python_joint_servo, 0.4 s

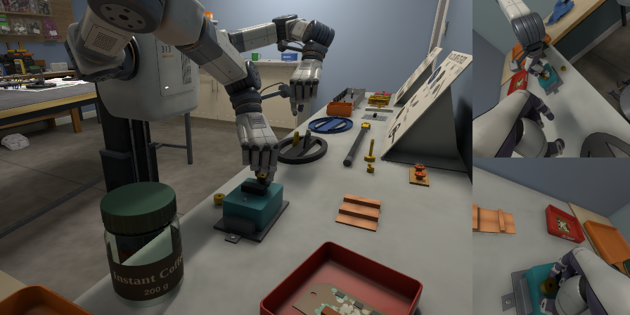R joints 111 29 -123 124 68 -88 139, 470 -157 78, -1 0 -100, 72 -70 0, 20, tips 14 22 124, 15 72 126, 7 43 70, -10 41 61, -22 40 56. L joints 110 52 -108 111 -55 54 138, 458 118 173, 0 0 -100, 0 100 0, 21, tips 15 -22 124, 15 -72 125, 7 -43 74, -10 -41 66, -21 -39 60. Torso joints 732. Camera 708 -724 354, -44 82 -35, 88 47 -1
right.servo_j([1.943, 0.502, -2.155, 2.159, 1.190, -1.543, 2.434])
right.gripper.move(0.020)
right.move_thumb(0.014, 0.022, 0.124)
right.move_index(0.015, 0.072, 0.126)
right.move_middle(0.007, 0.043, 0.070)
right.move_ring(-0.010, 0.041, 0.061)
right.move_little(-0.022, 0.040, 0.056)
left.servo_j([1.927, 0.901, -1.887, 1.944, -0.963, 0.939, 2.409])
left.gripper.move(0.021)
left.move_thumb(0.015, -0.022, 0.124)
left.move_index(0.015, -0.072, 0.125)
left.move_middle(0.007, -0.043, 0.074)
left.move_ring(-0.010, -0.041, 0.066)
left.move_little(-0.021, -0.039, 0.060)
torso.move(0.732)

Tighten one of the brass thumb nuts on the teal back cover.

right.servo_j([1.949, 0.523, -2.164, 2.186, 1.142, -1.513, 2.378])
right.move_middle(0.006, 0.044, 0.074)
right.move_ring(-0.010, 0.040, 0.065)
right.move_little(-0.022, 0.040, 0.058)
left.servo_j([1.928, 0.900, -1.887, 1.945, -0.964, 0.938, 2.411])
left.move_thumb(0.016, -0.021, 0.124)
left.move_ring(-0.010, -0.041, 0.065)
